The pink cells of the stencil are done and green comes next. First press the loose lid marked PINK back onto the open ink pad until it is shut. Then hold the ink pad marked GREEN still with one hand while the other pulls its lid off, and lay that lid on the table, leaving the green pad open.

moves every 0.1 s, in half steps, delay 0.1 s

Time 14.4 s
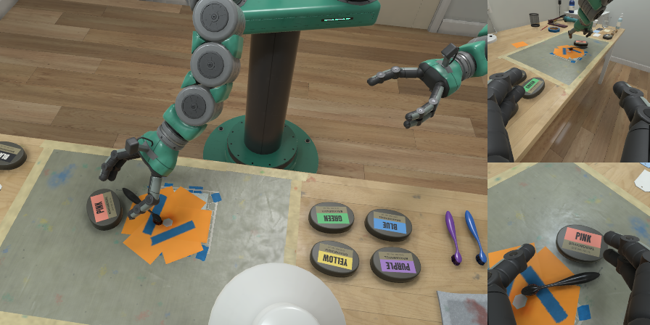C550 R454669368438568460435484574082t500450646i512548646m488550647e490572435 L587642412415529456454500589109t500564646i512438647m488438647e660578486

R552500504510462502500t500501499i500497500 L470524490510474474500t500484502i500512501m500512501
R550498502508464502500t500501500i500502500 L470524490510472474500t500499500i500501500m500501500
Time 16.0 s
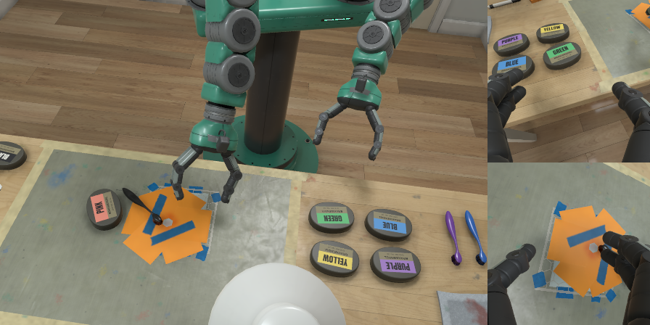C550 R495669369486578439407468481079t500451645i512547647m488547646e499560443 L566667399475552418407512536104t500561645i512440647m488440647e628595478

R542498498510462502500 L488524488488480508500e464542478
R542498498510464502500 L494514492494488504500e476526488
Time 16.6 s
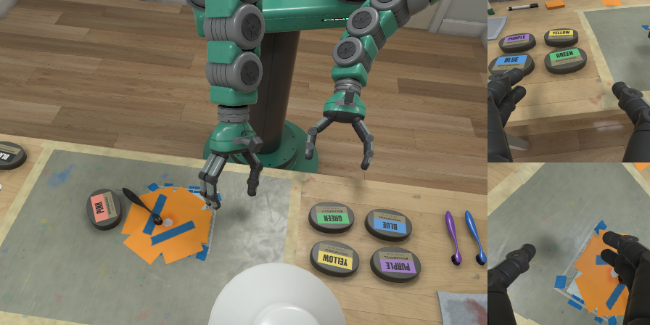C550 R508668368504583445422468446079t500451645i512547646m488547646e505558443 L563671396483544412403510524104t500561645i512440647m488440647e623601475

R560496494518472508500e564512497
R566500495520470510500e558518498
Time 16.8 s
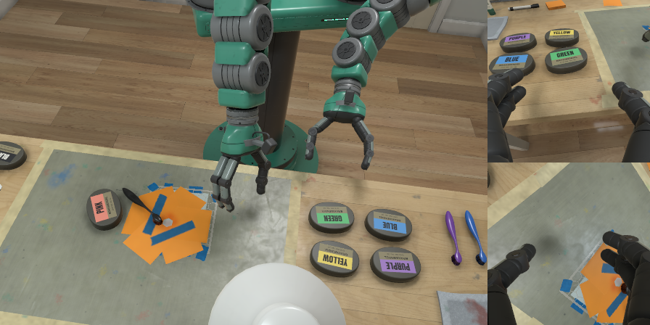C550 R513668368506586450429469437079t500451645i512547646m488547646e511558442 L564671397483544412403510523104t500561645i512440647m488440647e623601475

R568500495520468510500e544522492
R566500495520468508500e526524486
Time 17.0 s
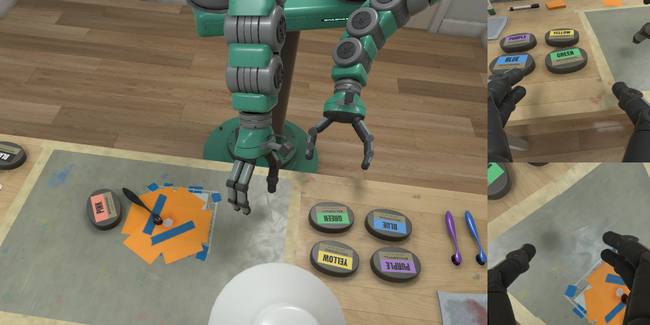C550 R522668368508591459440471425079t500451645i512547646m488547646e521562442 L564671397483544412403510523104t500561645i512440647m488440647e623601475

R566500493520468508500
R566500491520468508500
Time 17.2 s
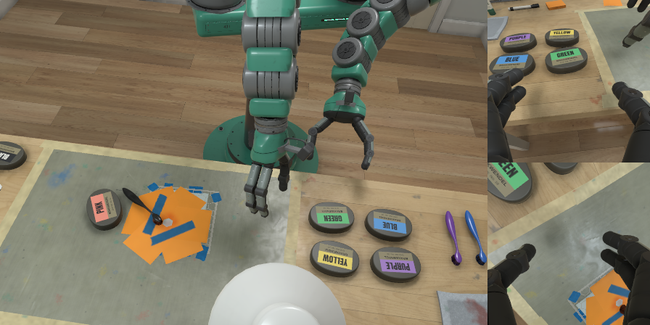C550 R529668368509594467450475417079t500451645i512547646m488547646e523565440 L564671397483544412403510523104t500561645i512440647m488440647e623601475

R566498491518468508500
R564498491518468508500
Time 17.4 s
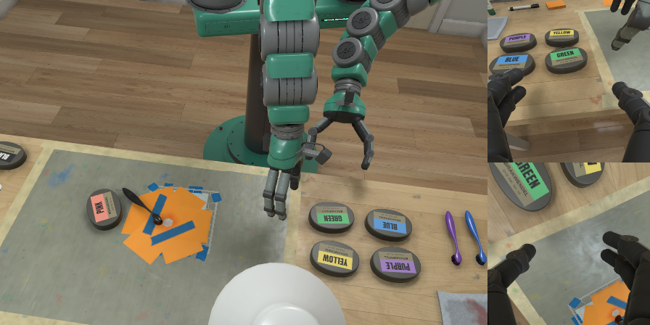C550 R535668367508596473458479412079t500451645i512547646m488547646e523566439 L564671397483544412403510523104t500561645i512440647m488440647e623601475

R564500491520468508500
R562496489518470508500e496544444
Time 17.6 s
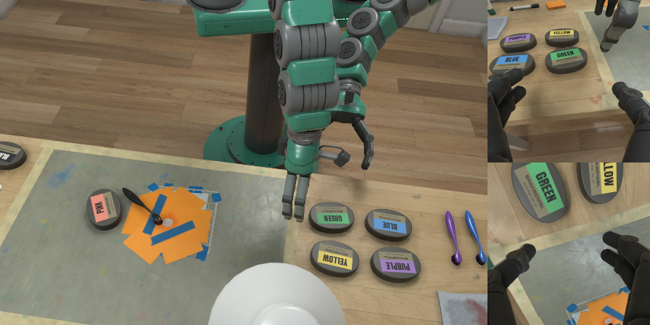C550 R543668367507598482472485405079t500451645i512547646m488547646e522572432 L564671397483544412403510524104t500561645i512440647m488440647e623601475

R558498490518470508500e510544444
R556500492518472508500e522550444
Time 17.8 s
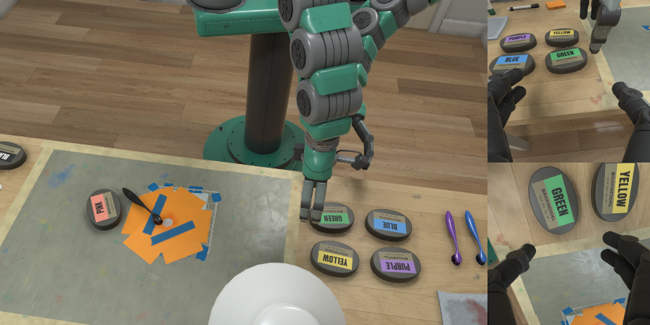C550 R548668367505599488481489402079t500451645i512547646m488547646e523574429 L564671397483544412403510523104t500561645i512440647m488440647e623601475

R544502494514478508500e524550456
R530500494510484506500e520540470
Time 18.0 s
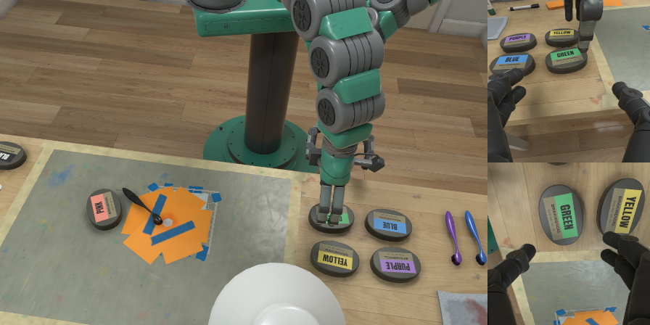C550 R555668366502600496494496400079t500451645i512547646m488547646e526582421 L564671397483544412403510524104t500561645i512440647m488440647e623601475

R514502496
L500500500
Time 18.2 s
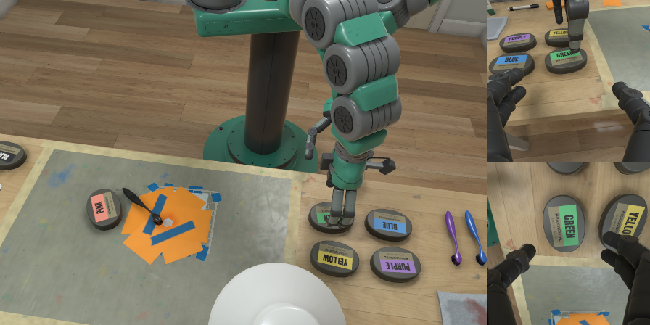C550 R557668366500600499498499400079t500451645i512547646m488547646e527583420 L564671397483544412403510524104t500561645i512440647m488440647e623601475

hold
hold
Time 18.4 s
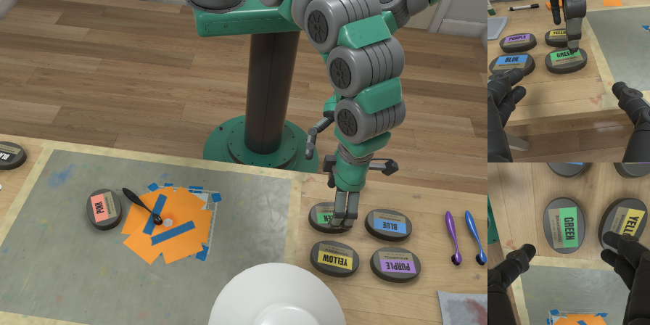C550 R558668365500600500499500400079t500451645i512547646m488547646e527584419 L564671397483544412403510524104t500561645i512440647m488440647e623601475

R504522504500498500500t500501500i500499500m500499500 L494508488496494500500e470502482
R508546508500496500500 L488518476490486500500e440512466
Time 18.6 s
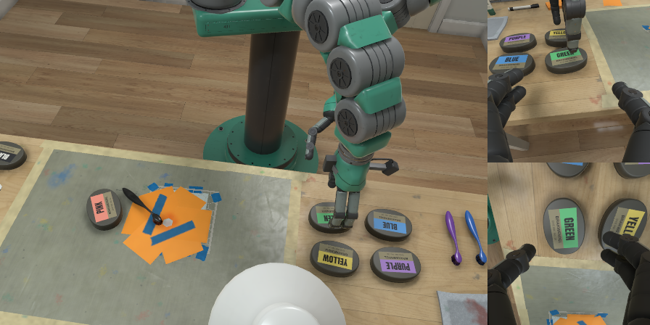C550 R558669366500600500499500400079t500452645i512547646m488547646e528585419 L563671396484543411403510522104t500561645i512440647m488440647e621601474

R508558508 L480526466482478500500e406524455
R506556506500498500500 L476530460478472502500e378532453
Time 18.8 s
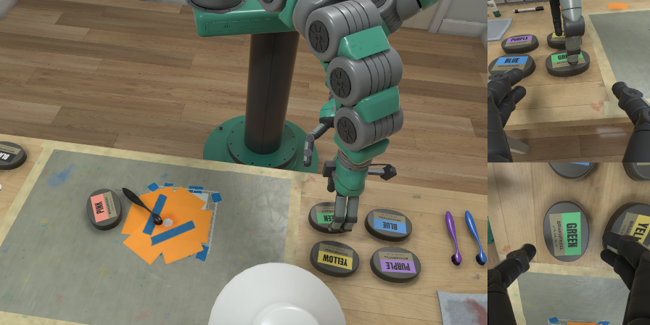C550 R559676367500600500501500400078t500452645i512547646m488546646e529588419 L562674392491538408402511514104t500561645i512440647m488440647e612603470

R504548504 L478534450478472500500e362530453
R502534502 L483530438482474500500e358524459
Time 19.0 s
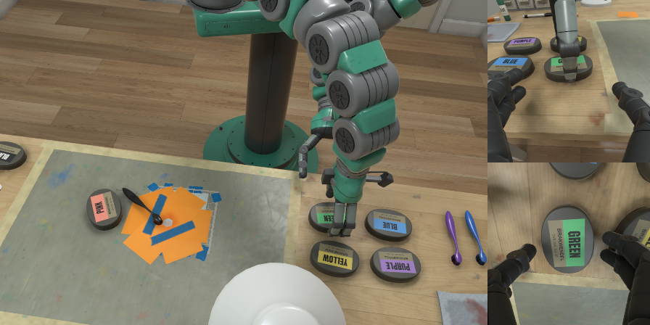C550 R560681367500600500501500400077t500452645i512547646m488546646e529592419 L560677386499531405401511504104t500561645i512440647m488440647e598607464

R500518500 L487526438486478500500e368516467
L494518444488482498500e384512471
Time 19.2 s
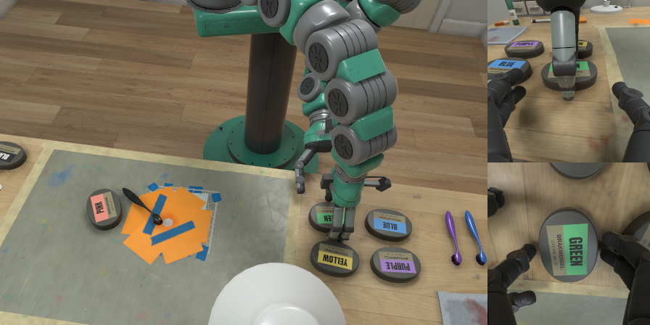C550 R560683367500600500501500400077t500452645i512546646m488546646e529593419 L559680380507526404401511496104t500561645i512440647m488440647e585609461

Rm500501500 L498510454492488498500e416504477
L500510464e450504484
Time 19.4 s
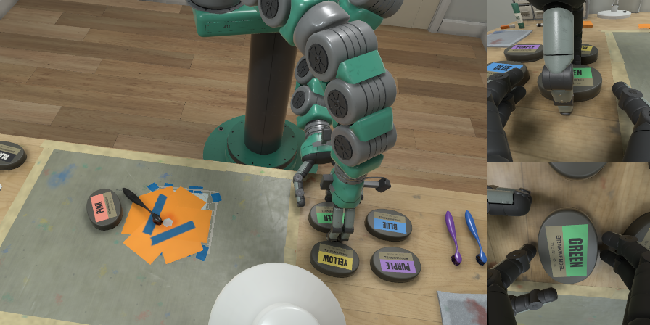C550 R560683367500600500501500400077t500452645i512546646m488546646e529593419 L558681375510523403401511493104t500561645i512440647m488440647e580609459

L502506468
L502506474
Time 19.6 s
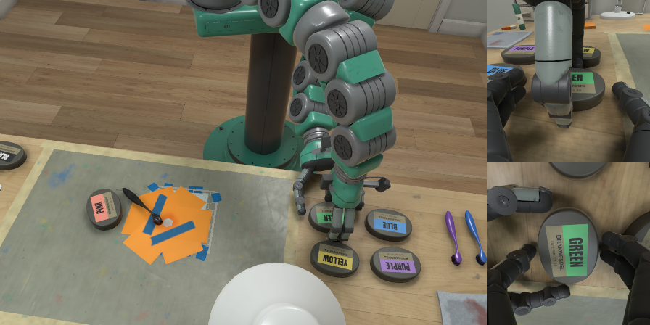C550 R559683367500600500501500400077t500452645i512546646m488546646e529593419 L559682371511522403401511491104t500561645i512440647m488440647e573610457

L502504484
hold
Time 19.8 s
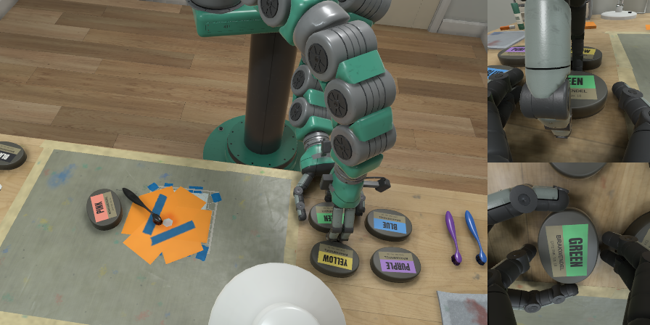C550 R559683367500600500501500400077t500452645i512546646m488546646e529593419 L559683369512523403401511491104t500561645i512440647m488440647e572610456

hold
L500500500
Rm500501501 Lt500496500i500503500m500503500
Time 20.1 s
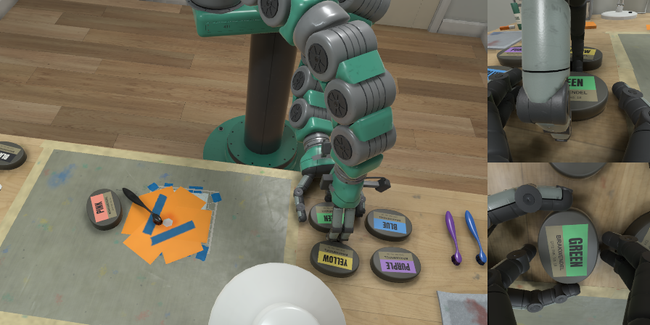C550 R560683367500600500501500400077t500452645i512546646m488546646e529593419 L559683369512523403401511491104t500561645i512440647m488440647e572610456

Lt500490500i500508500m500508500
L498500500t500487500i500512500m500512500
L496500500i500512500m500512500
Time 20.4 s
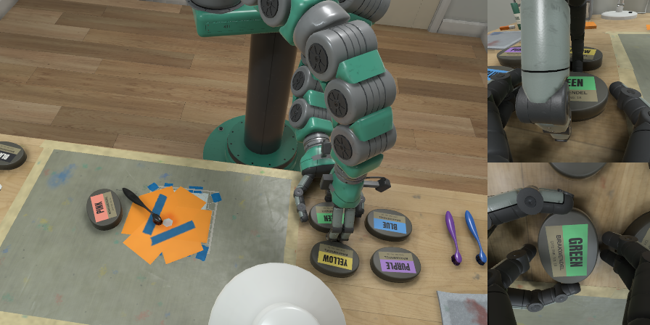C550 R560683367500600500501500400077t500452645i512546646m488546647e529593419 L559683369512523403401511491094t500556645i512444647m488444647e572610456

Lt500505500i500512500m500499500
L498500500t500500501i500503500m500505501
